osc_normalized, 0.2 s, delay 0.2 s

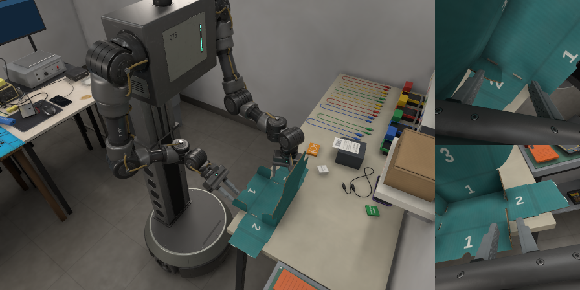R 377 -99 77, 86 -1 -50, -1 -100 0, 30. L 508 101 81, 1 0 -100, -95 -31 -1, 76. Base. Camera 729 -713 997, -42 61 -68, 84 55 -2

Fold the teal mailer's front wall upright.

[0.004, 0.000, -0.040, 0.002, -0.006, -0.005, 0.45, 0.000, 0.000, 0.000, 0.000, 0.000, 0.000, -0.38, 0.000, 0.000, 0.000]
